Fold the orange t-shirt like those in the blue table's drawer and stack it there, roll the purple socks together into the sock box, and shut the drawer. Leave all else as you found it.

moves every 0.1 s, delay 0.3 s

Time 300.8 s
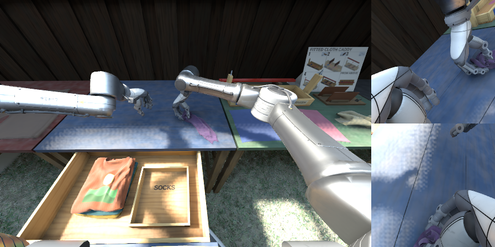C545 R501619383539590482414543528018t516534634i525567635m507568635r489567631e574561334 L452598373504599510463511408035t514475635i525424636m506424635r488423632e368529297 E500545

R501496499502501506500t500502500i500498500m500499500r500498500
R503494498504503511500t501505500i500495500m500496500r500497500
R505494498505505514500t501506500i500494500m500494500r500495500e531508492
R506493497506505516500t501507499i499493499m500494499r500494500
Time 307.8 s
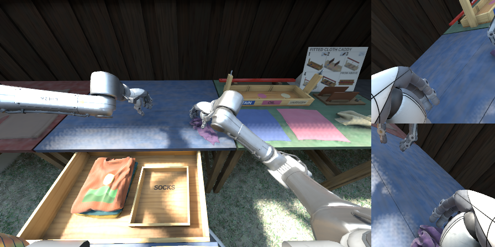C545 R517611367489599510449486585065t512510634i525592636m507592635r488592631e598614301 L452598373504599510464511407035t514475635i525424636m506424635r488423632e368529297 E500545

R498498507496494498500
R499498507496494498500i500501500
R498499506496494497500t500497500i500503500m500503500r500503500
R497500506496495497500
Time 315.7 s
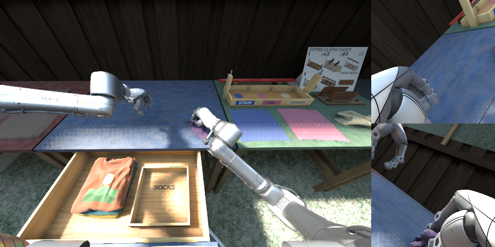C545 R513615373464577553464436568003t516537636i525555636m507557637r489552631e595634275 L452598374504599510463511408035t514475635i525424636m506424635r488423632e368529297 E500545

Rt503520493
R501500499499500500500t503520494
R501500498497500498500t502513495i498496498m500497497r500504500e507493509
R501500498494500496500t501504498i499504500m500503498r500509500e510489515
R501500498493499496500t500499498i499510500m500506498
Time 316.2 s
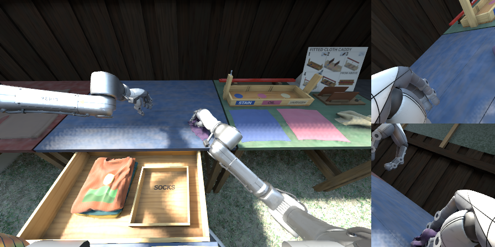C545 R513616373463574556465433566002t516538636i526556636m506558637r489552631e594636272 L452598374504599510464511407035t514475635i525424636m506424635r488423632e368529297 E500545

R501499498492499496500t501507498i500505501m500498499r500502500
R502499497490499494500t501505498i500503497m500500499r500502500
R502498497489499493500t500501499i500504497m500502500r500505500
R502497498489499493500t499495499i499508496m500508499r500509500
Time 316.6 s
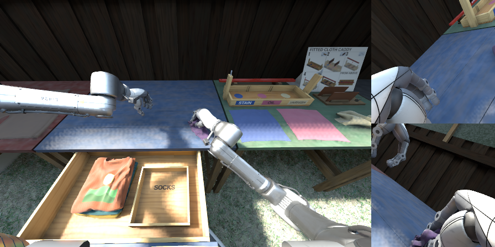C545 R513616372465579551463438569005t516537636i525556636m506559636r488557631e597632276 L452598374504599510464511407035t514475635i525424636m506424635r488423632e368529297 E500545

R501497497489500493500t500500499i499503498m500502499r500502500
R502498497491500494500t500497500i500502501m500503500r500503500
R502498497493500496500t499495500i500502502m500504500r500504500
R502498498495499497500t498491501i500506502m500508501r500509500
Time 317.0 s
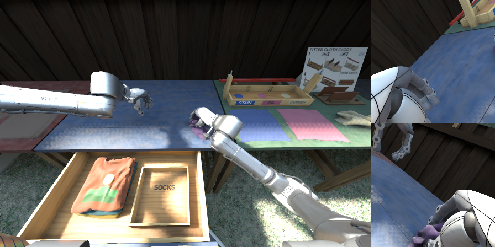C545 R514617371471587539457452576008t517539634i525564634m506563635r488562631e601626285 L452598374504599510464511407035t514475635i525424636m506424635r488423632e368529297 E500545

R501498498495499497500t498491500i500507501m500508500r500509500
R501499497495500497500
R501499497495500497500t500499500i500501500m500500499r500501500
R502499497496500498500t500498500i500502500m500502500r500502500
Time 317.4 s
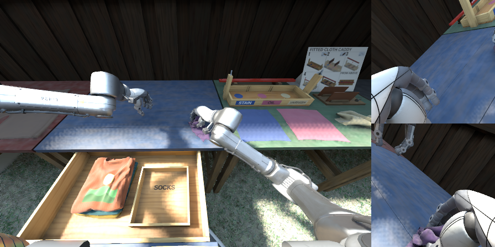C545 R515617370478594528454465582021t516533634i525570635m506570635r488569631e601621291 L452598373504599510463511407035t514475635i525424636m506424635r488423632e368529297 E500545

R502498497496500498500t499495500i500505500m500505500r500505500
R502498496497501498500t499494500i500506500m500506501r500506500
R502498496497501498500m500504500
R502499496496500498500
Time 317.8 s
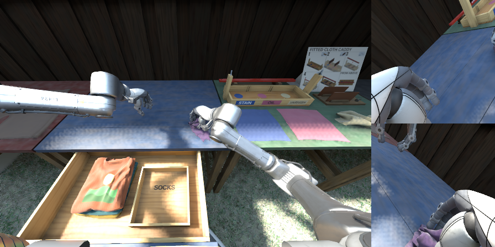C545 R515617368482596521452473584030t515528634i525574635m506574635r488575631e602618294 L452598373504599510464511407035t514475635i525424636m506424635r488423632e368529297 E500545

R502498496497500498500t500499500i500501500m500501500r500501500
R503498495498500498500t500498500i500502500m500502500r500502500
R504497493498500499500
R504497492498500499500
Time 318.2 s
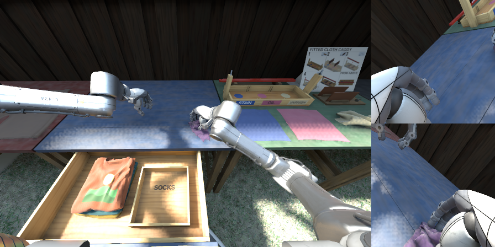C545 R516617367485597516452478585042t514522634i525580635m507580635r488580631e601616297 L452598373504599510463511407035t514475635i525424636m506424635r488423632e368529297 E500545

R504498492498500499500t500499500i500501500m500501500r500501500
R505498492498500499500t500499500
R505498492498500499500
R505499491498500499500
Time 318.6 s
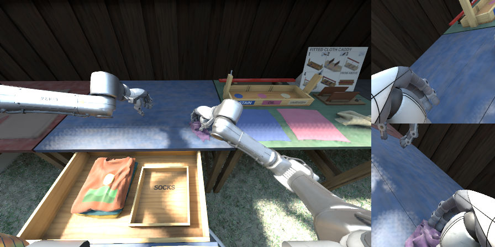C545 R517616365486598514452481586045t514520634i525582635m507582635r488582631e602615297 L452598373504599510463511407035t514475635i525424636m506424635r488423632e368529297 E500545

R505499491498500499500i500499500m500499500
R505499492497500498500
R504499493496500498500
R504500493496499498500
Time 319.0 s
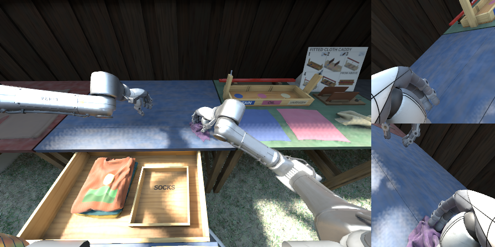C545 R519616362488599511452484586047t513520634i525582635m507582635r488583631e604615297 L452598373504599510463511407035t514475635i525424636m506424635r488423632e368529297 E500545

R504500493496499498500t500501500r500499500
R504500493495500497500
R504500494495500497500
R503501494494500496500
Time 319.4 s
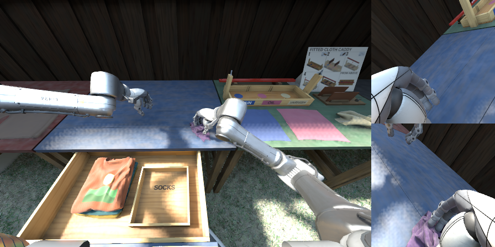C545 R521616359490599507452489587046t513520634i525582635m507582635r488583631e605613297 L452598373504599510464511407035t514475635i525424636m506424635r488423632e368529297 E500545

R503499495494500497500t500499500i500501500m500501500r500501500
R502492496496500498500
R501487498t500497500i500502500m500502500r500502500
R500486500t499495500i500505500m500504500r500505500
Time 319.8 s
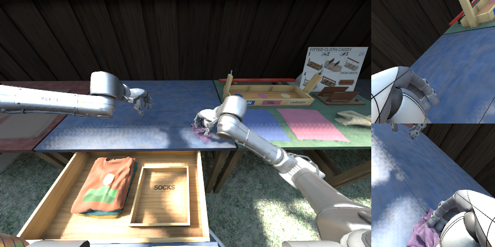C545 R523616356495600499451499587045t514520634i525582635m507582635r488582631e605611299 L452598373504599510463511407035t514475635i525424636m506424635r488423632e368529297 E500545

R499487502501500500500i500504500m500504500
R498488503502500501500
R498489502
R499493501
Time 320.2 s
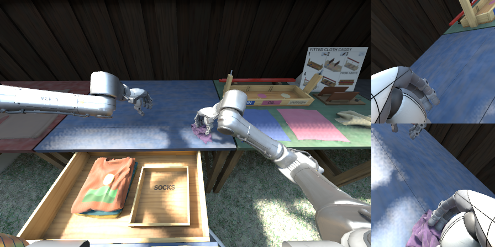C545 R523612355497600495451503587050t513518634i525584635m507584635r488584631e605608302 L452598373504599510463511408035t514475635i525424636m506424635r488423632e368529297 E500545

hold
hold
R500499502
R500499506t499497500i500504500m500503500r500503500
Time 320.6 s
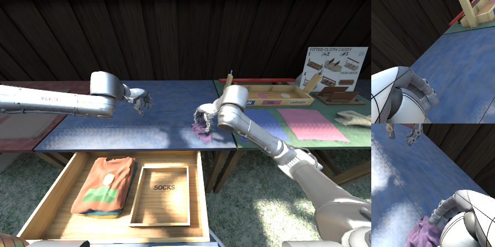C545 R522609356496600497451501587055t513515634i525586635m507587635r488587631e604606304 L452598373504599510463511407035t514475635i525424636m506424635r488423632e368529297 E500545

R499499508500501500500t499493500i500507500m500507500r500507500
R499499508t499491500i500510500m500510500r500509500
R498499507500501500500i500507500m500507500
R498499507499501500500
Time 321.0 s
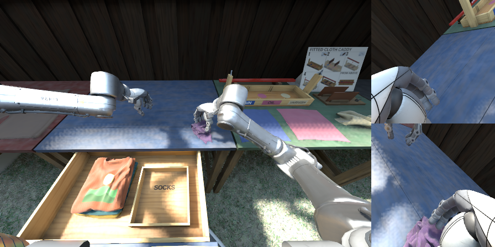C545 R522609358496600497451501587057t513515634i525587635m507587635r488588631e603606305 L452598373504599510463511407035t514475635i525424636m506424635r488423632e368529297 E500545

R499499507499502500500
R499499507t500498500i500501500m500502500r500502500
R499499505500501499500t499495500i500505500m500505500r500505500
R499500503t499492500i500508500m500508500r500508500
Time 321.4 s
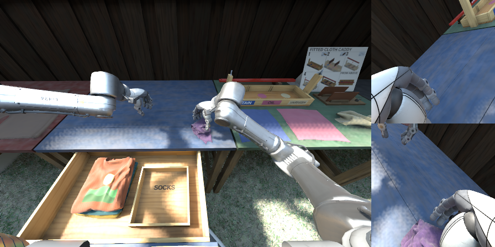C545 R521609361496600496452502588074t511506634i525596636m507596635r488597631e602605307 L452598373504599510464511407035t514475635i525424636m506424635r488423632e368529297 E500545

R499500501499500499500t498490500i500510500m500510500r500510500
R500501501t499492500i500508500m500508500r500508500
R500501501499501500500
R499501501498501500500
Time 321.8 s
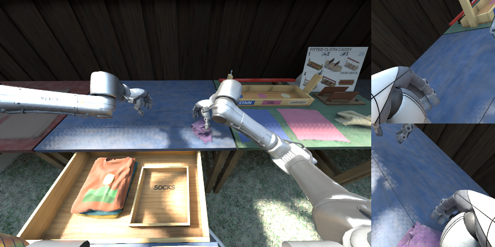C545 R520609364497600495454503589084t510501634i525601636m507601635r488601631e600604308 L452598373504599510464511407035t514475635i525424636m506424635r488423632e368529297 E500545

R499500501
R499500501499500499500
R499501501499500499500
R499501501499501499500
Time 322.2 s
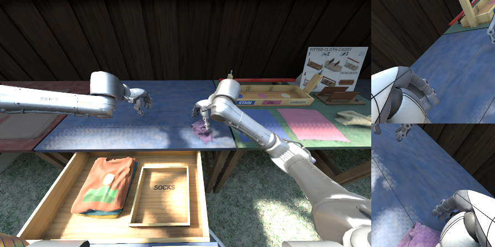C545 R520609364498600493454505589100t509493634i525609636m507609635r488609631e599604309 L452598373504599510463511407035t514475635i525424636m506424635r488423632e368529297 E500545

hold
R500499499500500500500
R501499499
hold
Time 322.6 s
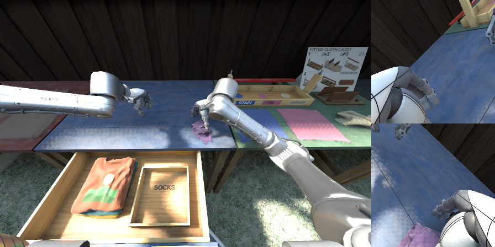C545 R520610365499600491455507589100t509493634i525609636m507609635r488609631e598603310 L452598373504599510464511407035t514475635i525424636m506424635r488423632e368529297 E500545

R501500499t500497499i500502499m500503500r501503500
R501504498
R501508497500499500500r500503500
R502511497i500501500
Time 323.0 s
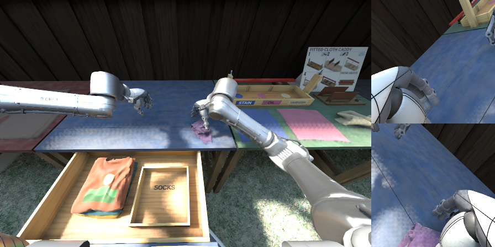C545 R520610365499600491455508589100t509493634i525609636m507609635r488609631e598603310 L452598373504599510463511408035t514475635i525424636m506424635r488423632e368529297 E500545

R503512497500499500500
R502511498
R501510498
R501511498501500500500
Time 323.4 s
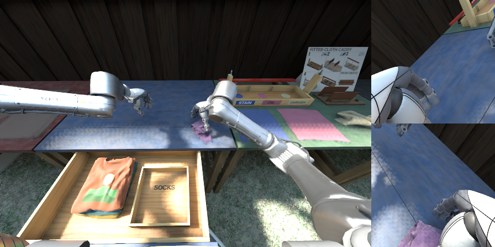C545 R520613365499600491454508589104t509490633i525611635m507612635r489613631e599605309 L452598373504599510463511407035t514475635i525424636m506424635r488423632e368529297 E500545

R501510499t501504501i500497501m500499500r500498500
R500506500t501507501i500493501m500495500r500495500
R499502501m500492500r500491500
R499500502t501504500m500495500r500495500
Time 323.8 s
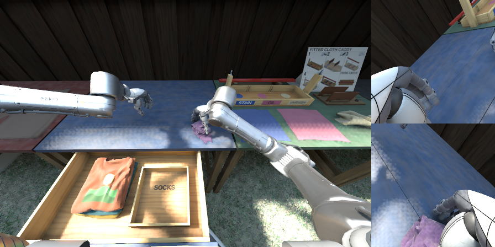C545 R520617364499600491454508588104t509490633i525611635m507612635r488613631e600607306 L452598373504599510464511407035t514475635i525424636m506424635r488423632e368529297 E500545

R499499502499500500500t501503500i500498499m500495500r500495500
R499499502t501503500i500497500m500497500r500497500
R499499502t500501500i500501500m500499500r500496500
Rt500506500i500498500m500498500r500495500
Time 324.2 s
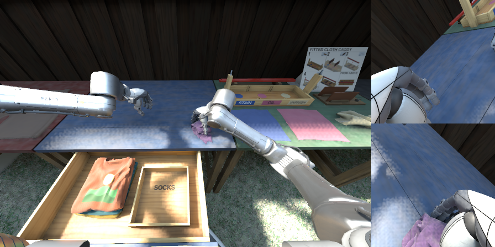C545 R520620365499600491454507588091t510497634i525604636m507605635r488605631e599608306 L452598373504599510464511407035t514475635i525424636m506424635r488423632e368529297 E500545

R500499501t500510501i500496501m500497500
R499499502t500512501i500494501
R499499502499500500500t500510500i500494500m500496500r500497500
R499499502t500507500m500497500
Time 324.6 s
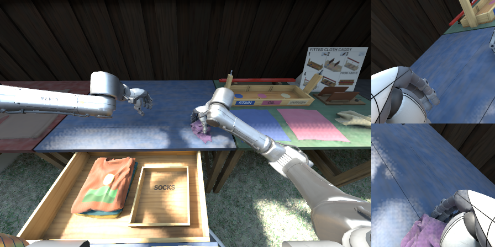C545 R519620366499600490454508588087t510500634i525604636m507603635r489602631e599608307 L452598373504599510464511407035t514475635i525424636m506424635r488423632e368529297 E500545

R499499502499500499500t499505500i500496500m500496500r500496500
R499499502t500506499i500495500m500494500r500494500
R499499502t500506499i500494500m500494500
R499499502499500500500t500506499i500494499m500494500r500495500
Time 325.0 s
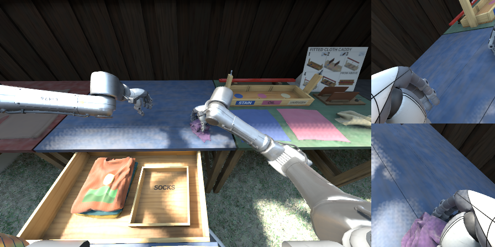C545 R519620367499599489454509588068t512512635i525595636m507598635r489597631e598607307 L452598373504599510463511407035t514475635i525424636m506424635r488423632e368529297 E500545

Rt500507499i500493499m500493499r500493500
R500499501499500499500t500508499i500493499m500493499r500492500
R499499502499500499500t500508499i500493500m500493500r500492500
R499499502498500499500t500507499i500494500m500494500r500493500
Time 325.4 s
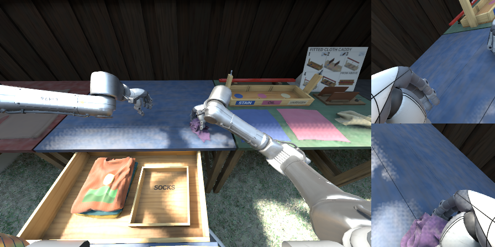C545 R518620368500599488454511588056t513518634i525589636m507592635r489591631e597606309 L452598373504599510463511408035t514475635i525424636m506424635r488423632e368529297 E500545

R499499502t500506499i500494499m500494500r500494500
R499499502498500499500t500506499i500495499m500494499r500495500
R499499502498499499500t500506499i500495499m500495499r500495500
R499499502498499499500t500505499m500496500
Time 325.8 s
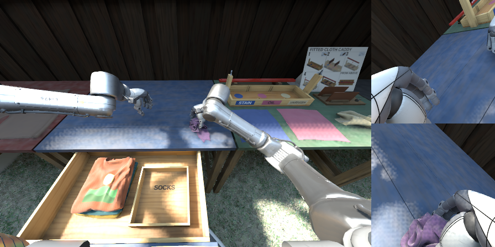C545 R518620369502599486454513588041t515526633i525582635m507584635r489583631e595605310 L452598373504599510464511407035t514475635i525424636m506424635r488423632e368529297 E500545

R499499502498500499500t499504499i500496500m500496500r500496500
R499499502497500499500t499504500
R499499502496500498500t499503500i500497500m500497500r500497500
R499499502496500498500t499504500i499497500m500497500r500497500
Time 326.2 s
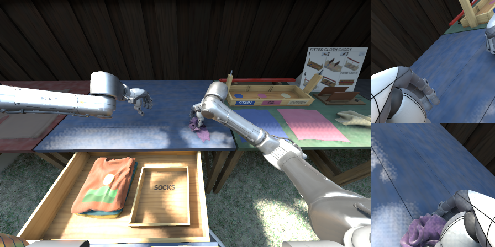C545 R517620370503599483453516587029t516532632i525576634m507577634r489576631e594604312 L452598373504599510464511407035t514475635i525424636m506424635r488423632e368529297 E500545

R499499502496500497500t500504499i499496500m500497500r500497500
R500498502496500497500t500505499m500497500r500497500
R499498502495499498500t500505499i500496499m500497500
R499499502495499498500t500504499m500497500r500498500
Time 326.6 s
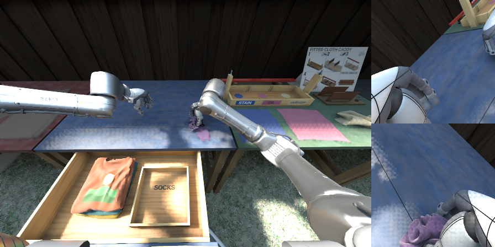C545 R517620371505597478454522586023t516534632i525573634m507574634r489572631e592601314 L452598373504599510464511407035t514475635i525424636m506424635r488423632e368529297 E500545

R499499501496500498500t500504499i500497499r500498500
Rt500504500i500497500m500497500r500498500
R501499499t500504500r500498500
R501499499500500500500t500505499i500497500
